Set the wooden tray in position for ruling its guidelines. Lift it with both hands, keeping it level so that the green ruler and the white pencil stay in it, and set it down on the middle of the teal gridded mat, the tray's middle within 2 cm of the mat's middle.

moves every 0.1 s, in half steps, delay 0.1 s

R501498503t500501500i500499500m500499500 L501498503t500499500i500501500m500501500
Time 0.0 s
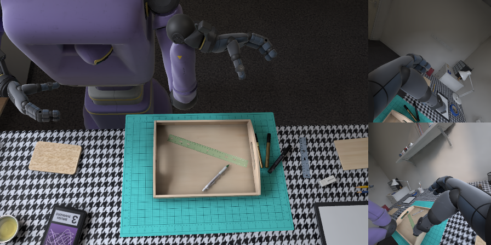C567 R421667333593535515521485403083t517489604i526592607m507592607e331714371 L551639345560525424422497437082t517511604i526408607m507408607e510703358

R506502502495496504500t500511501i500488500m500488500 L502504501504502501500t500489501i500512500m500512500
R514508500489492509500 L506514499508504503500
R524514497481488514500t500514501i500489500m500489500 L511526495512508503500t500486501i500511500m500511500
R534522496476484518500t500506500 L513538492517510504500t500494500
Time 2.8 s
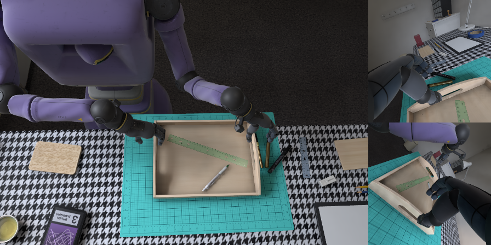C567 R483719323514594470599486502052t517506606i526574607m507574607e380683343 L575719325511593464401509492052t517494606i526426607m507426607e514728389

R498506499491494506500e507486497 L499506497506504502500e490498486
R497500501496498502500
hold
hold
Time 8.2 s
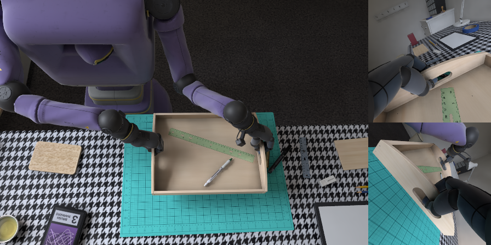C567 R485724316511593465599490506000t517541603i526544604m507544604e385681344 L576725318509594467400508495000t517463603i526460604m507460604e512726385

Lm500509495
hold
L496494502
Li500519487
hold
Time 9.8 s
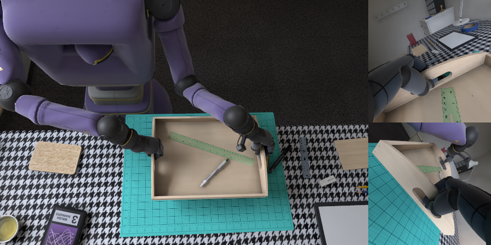C567 R485725311511594468599490506000t517541603i526544604m507544604e387680344 L576726313509595469400508494000t517463603i526460605m507460605e513724381

R499528480503498502500 L498528484
R498532489 L497532493m500509495
R496534495 L497534498500500500500
R498534499498500499500 L497534501
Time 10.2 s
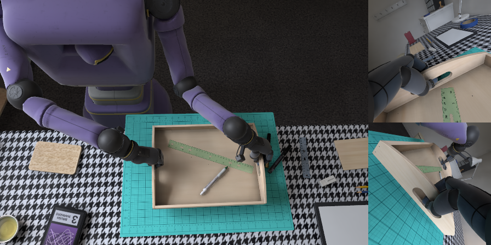C567 R485732305510595471599491507000t517541603i526544604m507544604e392683347 L576732309509595472401508493000t517463603i526460605m507460605e512724380

R497532501 L497530501
R498524503 L496524502500500500500
R498518503 L498518503
R498512503 L498512503
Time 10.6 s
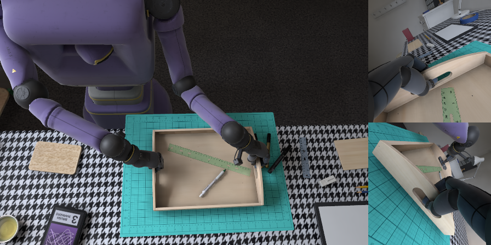C567 R485739305511595470599491507000t517541603i526544604m507544604e394688349 L576740309509595472401508493000t517463603i526460605m507460605e511725382

R498506503 L499506502
R498502503 L497502501
R498500503
hold
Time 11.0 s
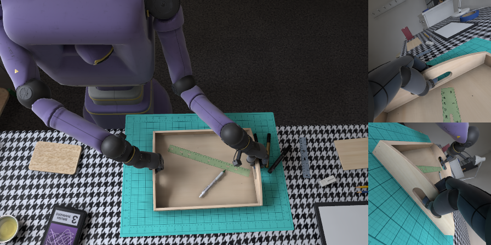C567 R485742305511595470599491507000t517541603i526544604m507544604e395689350 L576743309509595472401507493000t517463603i526460605m507460605e511726383

hold
Rt502513493i500491495m500496498 Lt502486494i500510494m500505497
R498496503t500499500i500501500m500501500 L496492502t500501500i500501500m500501500
R498494503t500498500i500502500m500502500 L496490502t500502500i500498500m500498500
R498492503500500500500t500497500i500504500m500504500 L496490502t500503500i500496500m500496500
R496490502t500489501i500510501m500510501 L499488502t500510501i500486500m500489500
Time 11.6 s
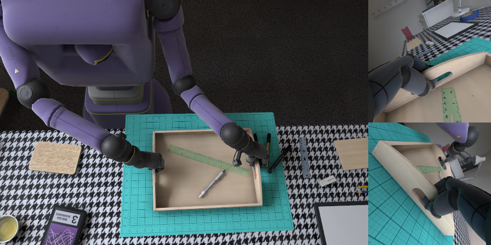C567 R485742305511595470599491507000t517538603i526546605m507546605e395689350 L576743309509596472401507493000t517466604i526458606m507458606e511726383

R497488505t500475503i500520502m500519502 L499488502t500524502i500472500m500479501
R497486505t500466502i500527502m500524502 L499484504t500532502i500463499m500469501
R495480504t500473501i500523501m500519501 L498480506t500523501i500473500
R493466510i500515500m500515500e486482485 L496466509t500513500i500485500m500486500
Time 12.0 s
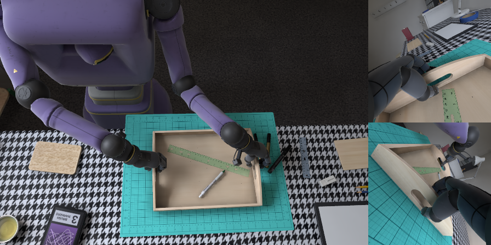C567 R485740305511595470599491507030t517518606i526563607m507563607e394688350 L576741309509595472401507493034t517485606i526435607m507435607e511725382

R492450516e476474479 L493450514i500496500
R488434525e465470476 L488434525
R482428534m500502500e460468478 L485428533
R480430537i500501500 L485430536
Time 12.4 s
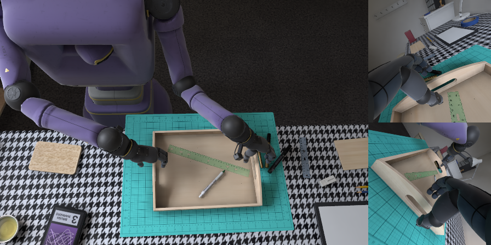C567 R484731308511595470599491507060t517502606i526578607m507578607e388683345 L575731312509595472401507493060t517498606i526422607m507422607e511725381

R481440535 L485440533
R485456526 L487456527
R489470517 L489468519
R493482510 L493482510
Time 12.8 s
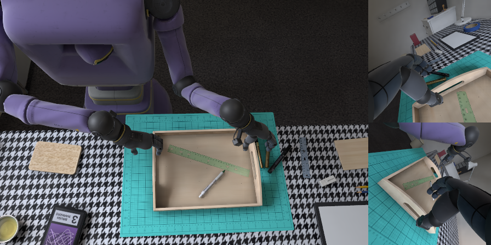C567 R480718314511595470599491507061t517502605i526579607m507579607e381677342 L572719319509595472401507493061t517498606i526422607m507422607e512725381

L498492503
hold
hold
R498498503
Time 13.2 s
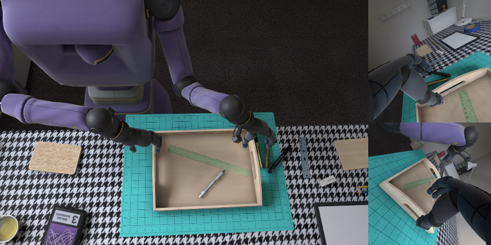C567 R479716315511595470599491507061t517502605i526579607m507579607e380676341 L571717320509595472401507493061t517498606i526422607m507422607e512724381

hold
hold
hold
hold
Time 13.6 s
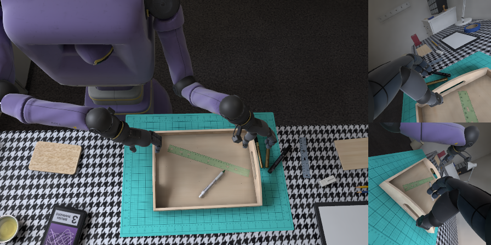C567 R479716316511595470599491507061t517502605i526579607m507579607e380676341 L571717320509595472401507493061t517498606i526422607m507422607e512724381

hold
hold
hold
hold
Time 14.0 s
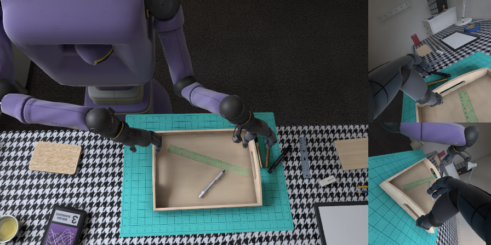C567 R479716316511595470599491507061t517502605i526579607m507579607e380676341 L571717320509595472401507493061t517498606i526422607m507422607e512724381

done
